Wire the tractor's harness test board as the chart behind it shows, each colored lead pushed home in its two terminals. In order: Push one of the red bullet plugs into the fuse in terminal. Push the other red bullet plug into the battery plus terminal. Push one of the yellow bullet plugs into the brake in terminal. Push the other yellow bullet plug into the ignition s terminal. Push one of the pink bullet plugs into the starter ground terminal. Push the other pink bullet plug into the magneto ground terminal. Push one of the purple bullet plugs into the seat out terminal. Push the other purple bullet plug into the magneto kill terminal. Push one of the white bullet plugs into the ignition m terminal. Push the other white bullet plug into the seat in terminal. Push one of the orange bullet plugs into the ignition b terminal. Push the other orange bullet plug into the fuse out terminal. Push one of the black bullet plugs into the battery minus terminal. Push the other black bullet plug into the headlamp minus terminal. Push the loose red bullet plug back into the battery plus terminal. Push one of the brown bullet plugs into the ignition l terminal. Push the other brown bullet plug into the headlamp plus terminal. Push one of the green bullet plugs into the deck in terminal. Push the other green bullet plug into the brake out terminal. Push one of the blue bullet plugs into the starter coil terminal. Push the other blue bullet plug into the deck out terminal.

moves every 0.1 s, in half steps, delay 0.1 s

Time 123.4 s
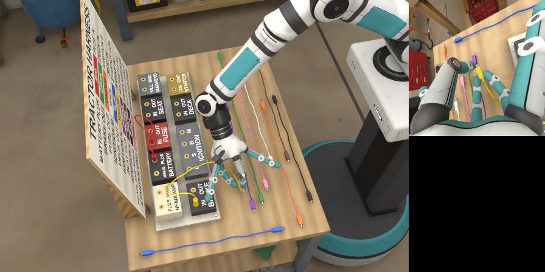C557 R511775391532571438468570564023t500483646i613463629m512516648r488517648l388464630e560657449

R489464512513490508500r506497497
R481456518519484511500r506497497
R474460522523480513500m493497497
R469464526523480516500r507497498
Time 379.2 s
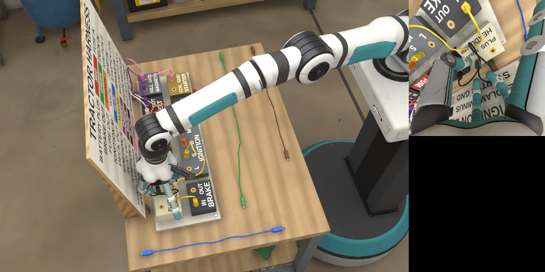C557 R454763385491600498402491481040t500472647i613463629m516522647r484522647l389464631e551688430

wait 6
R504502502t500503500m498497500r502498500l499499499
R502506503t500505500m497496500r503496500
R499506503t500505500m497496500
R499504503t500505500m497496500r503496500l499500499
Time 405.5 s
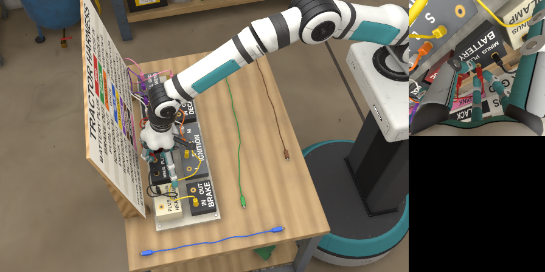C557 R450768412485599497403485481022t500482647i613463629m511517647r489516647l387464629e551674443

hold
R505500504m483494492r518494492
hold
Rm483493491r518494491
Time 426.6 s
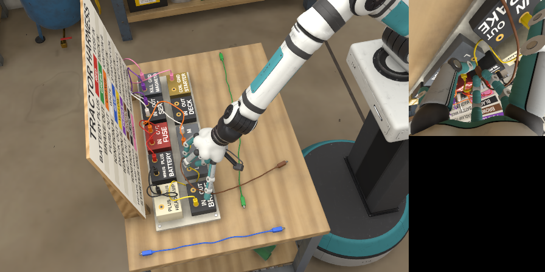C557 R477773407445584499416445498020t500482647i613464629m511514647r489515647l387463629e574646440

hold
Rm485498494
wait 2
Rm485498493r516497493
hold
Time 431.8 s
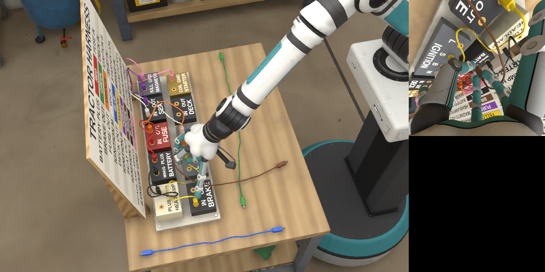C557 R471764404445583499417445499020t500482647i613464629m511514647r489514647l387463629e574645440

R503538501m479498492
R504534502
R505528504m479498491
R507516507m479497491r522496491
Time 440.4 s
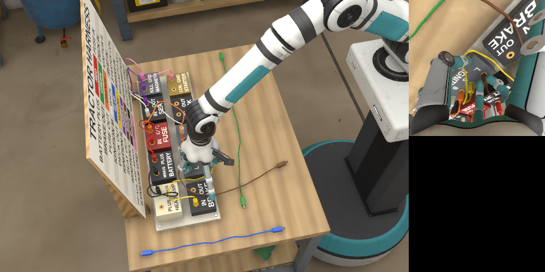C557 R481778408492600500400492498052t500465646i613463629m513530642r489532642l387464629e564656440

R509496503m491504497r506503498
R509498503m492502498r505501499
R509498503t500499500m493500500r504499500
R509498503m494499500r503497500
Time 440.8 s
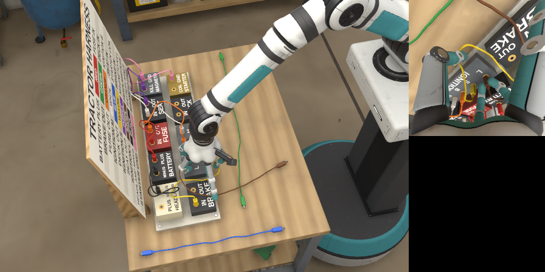C557 R483778408492600500400492498065t500457646i613463629m512536642r488538642l387464629e564655440

R509500503t500501500m496497501r502496501
Rt500502500m497496501r501495501
Rt500502500m498496501r500494501
Rt500502501m500495501r499494501
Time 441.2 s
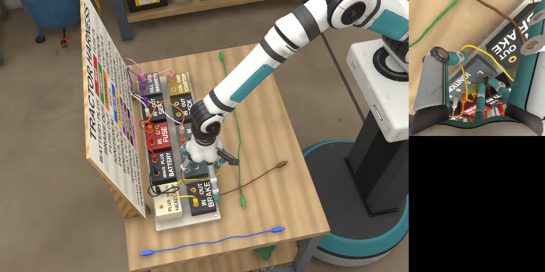C557 R484778408491600500400491498061t500460646i613463629m512536645r487535645l387464629e565654440

R506498501m501496501r498495501
R507494503t500501501m502496501r493497502
R504482502m507497501r492499501
R504470502m508499501
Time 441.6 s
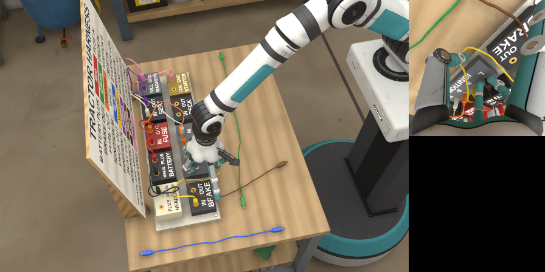C557 R485777408492600500400492498056t500462647i613463629m514532646r483530646l387464629e566653440

R504472502m507500501
hold
hold
hold
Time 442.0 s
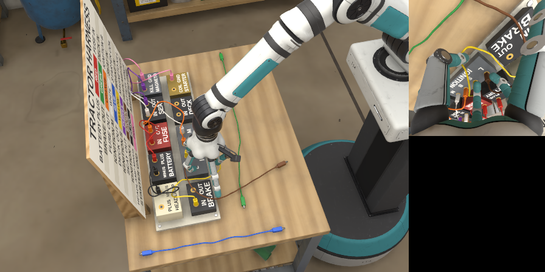C557 R485773408492600500400492498059t500462647i613463629m521531647r478531646l387464629e567651441

hold
R502476503499494491500t500503500m499498500r500499501
R504452502500488483500t500506500m497495500r502496501
R514432503502486477500r505493500
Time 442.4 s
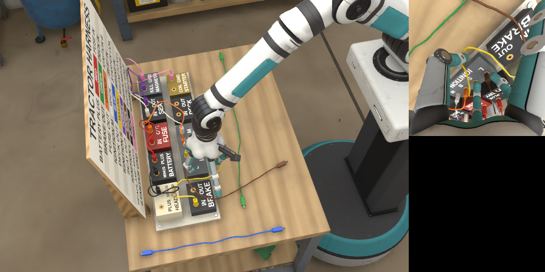C557 R485770408496600500400496495058t500464647i613463629m521530647r478531647l387464629e567651441

R529424504502486474500t500506500m497495500r503495500
R552434506503486476500t500505500m497495500r504495500
R572456507503486476500t500509497i498500502m495494498r504494498l502500502
R587484507505486475500t500501500i499500500m499499500r501498500l500499500
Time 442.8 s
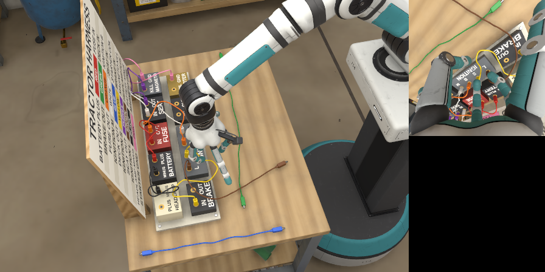C557 R494756408514599502402514484043t500471647i613463629m518524647r482524647l387464629e571647443

R589506507505486475500t500499500m499500500r501499500l499500500
R589522507505486475500
R588530508508486476500i504499496
R585536508508486476500i504499496
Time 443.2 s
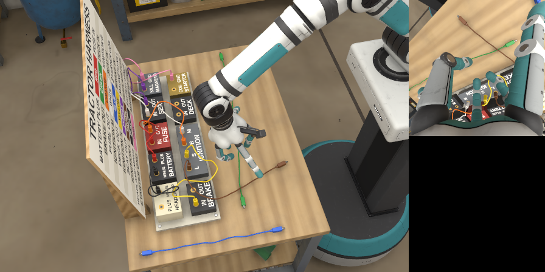C557 R514758410531595508409532475040t500472646i609464633m516523647r484523647l387464629e574645441

R584542506508486476500i504499496
R580546508508486476500i504499496
R574550510509484477500i504499496
R561552512509486477500i504499496
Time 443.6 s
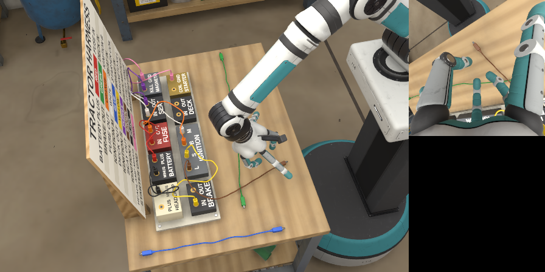C557 R534769411547586520421551467040t500472646i610464632m516523647r484523647l388464630e572648436

R547550509510486479500
R528538505508488483500
R513524505505492487500
R506510506503496493500
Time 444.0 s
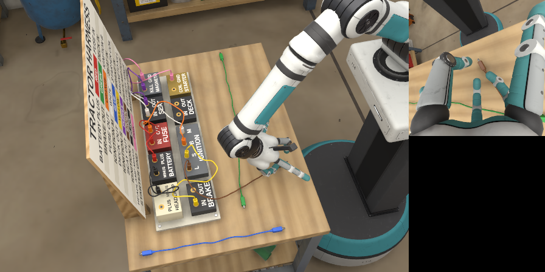C557 R541777413556578529431563464040t500472646i610465632m516523647r484523647l388464630e568656431

R504502502
hold
R501500502500500500500
hold
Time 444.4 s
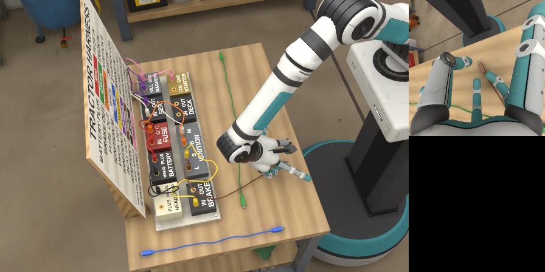C557 R542778413557577530432564464040t500472646i610465632m516523647r484523647l388464630e567657431

hold
R513500508500502500500
R521506513
R517516510500502500500
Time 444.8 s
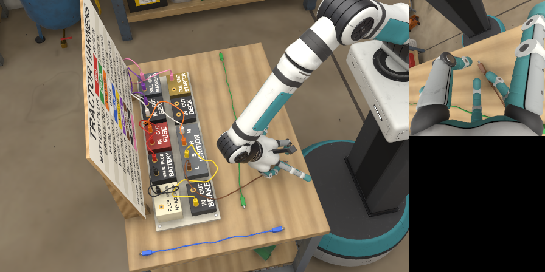C557 R543779414557576530432565465040t500472646i610465632m516523647r484523647l388464630e568656431

R509524506
R505526504
R502524503
R502516503
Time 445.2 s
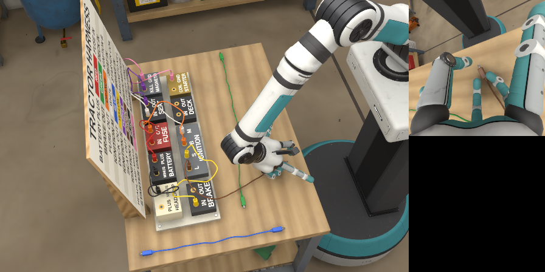C557 R545784415558576530432565465040t500472646i610465632m516523647r484523647l388464630e566659430

R502508503
R501504502
hold
Rm501502501
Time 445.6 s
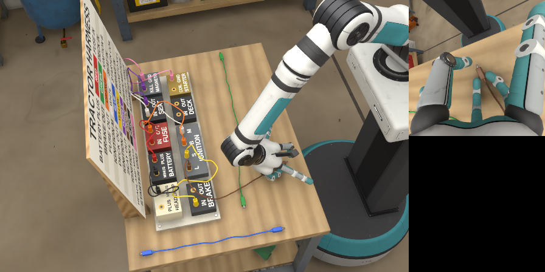C557 R544786414557576530432564465038t500472646i610465632m516521646r484521646l388464630e565660430

Rr499503500
Rt500501500i503499497m500501501r501501501l499499499
R504502502t500504500m498498501r503498501
R504504502
R504506502t500505500m497498500r503497500
Rt500505500m497498500r503498500
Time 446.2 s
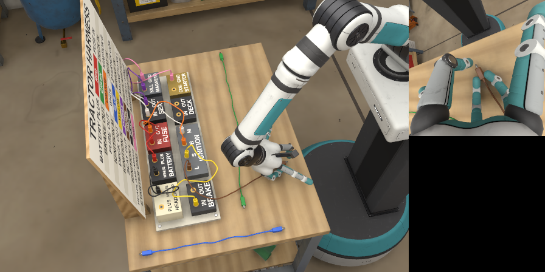C557 R544787414557576530432564465029t500476646i610465632m514517646r487517646l388463629e565660430

hold
Rt500502499m498500500r502500500
Rt500509494i501500499m494494496r506494495l502501502
Rt500517489i498501502m490489491r510488491l505502505
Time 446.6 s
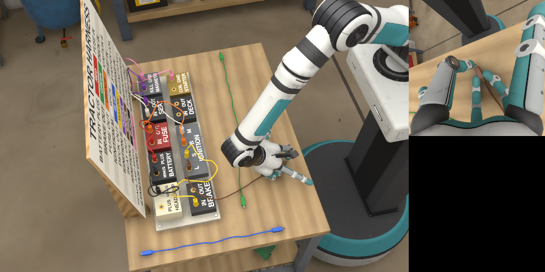C557 R545787414557576530432565465022t500481645i610465632m513515645r488515646l388463630e565661429

R502500503t500517490i495501504m489488491r511487491l507503506
Rt500513491i494502505m488489490r512488490l507502506
Rt500505497i494502504m489493493l506502505
Rt500499502i495502504m490496496r511496495l506502505
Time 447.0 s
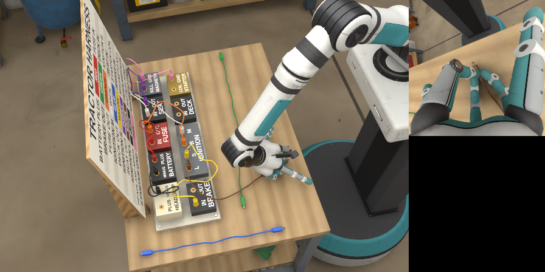C557 R545787415557576530432565465003t500497635i603467637m512506641r489506641l395466636e565661429

Rt500497504i496501503
Ri495501503m490498497r510497496
Rt500495504i498500501m491500498r509499498l502501501
Rt500493504m493503499r507502499
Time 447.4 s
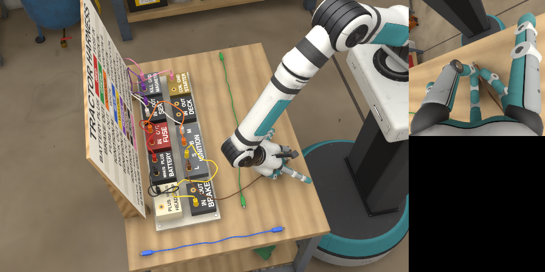C557 R545787415557576530432565465006t500494638i598468641m512507643r488506643l400468640e565661429

Rt500492505i498501501m495505500r505504500
Rt500492504i497501502m498505501r503505501l504501502
Rt500492505i511497491m500507503r499508503l489496492
Rm499507503r500508503
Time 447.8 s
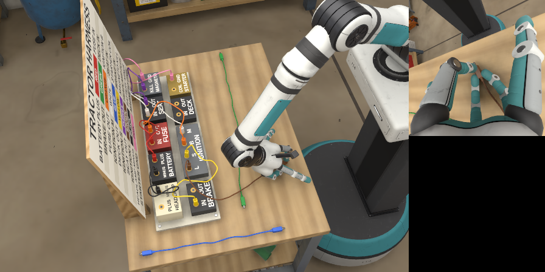C557 R545787415557576530432565465018t500484644i598468641m513513645r488512645l401468640e565661429

Rm499506503r501507503
Ri509497493m498505502r502506502l495498496
Ri505498496m498505502
Rr502506501l496499496
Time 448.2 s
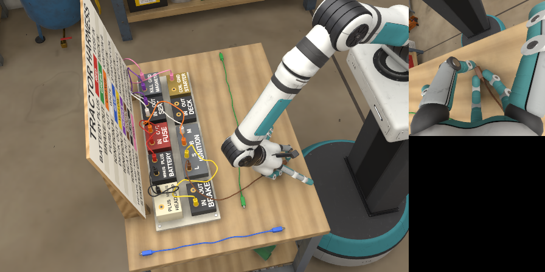C557 R545787415557576530432565465023t500481647i612464630m513515647r487515647l390464632e565661429

Rr503506501l497499497
Rt500501500m498503501r502503501
R501498502t500504499m496498499r504499499l499500500
R501496502t500508496i496501504m494495496r506495496l504501504
